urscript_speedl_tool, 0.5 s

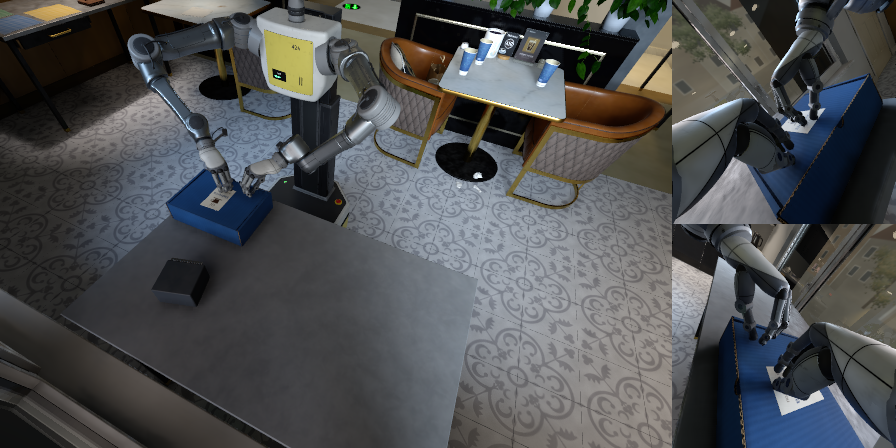R -353 844 885, 14 97 -22, 51 -26 -82, 7, tips 16 38 135, 25 61 136, 7 62 135, -11 62 131. L -265 843 871, -36 90 -22, 77 43 48, 5, tips 17 -40 135, 25 -60 136, 6 -61 135, -12 -61 131. Base. Camera 947, 5 76 65, 100 -6 0

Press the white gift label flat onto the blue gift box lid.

speedl(in_tool([-0.007, -0.050, -0.158, 0.00, 0.00, 0.00]), a=5) # right
rq_move(148) # right
set_thumb([-0.002, -0.019, -0.004]) # right
set_index([0.000, 0.035, 0.000]) # right
set_middle([0.000, 0.036, 0.000]) # right
set_ring([0.000, 0.035, 0.000]) # right
speedl(in_tool([-0.037, 0.016, -0.161, 0.00, 0.00, 0.00]), a=5) # left
rq_move(153) # left
set_thumb([-0.001, 0.004, -0.005]) # left
set_index([0.000, -0.036, 0.000]) # left
set_middle([0.000, -0.035, 0.000]) # left
set_ring([0.000, -0.036, 0.000]) # left
set_base([0.000, 0.000, 0.000])
